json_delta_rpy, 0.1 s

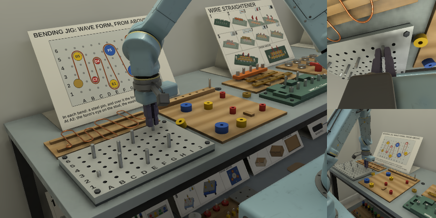R 478 209 46, -1 -1 -100, 3 -100 1, 7. Camera -156 589 368, 78 -51 -37, -57 -82 -6

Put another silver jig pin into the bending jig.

{"arm": {"position": {"x": 0.0, "y": 0.0, "z": -0.7}, "grip": 0.00}}
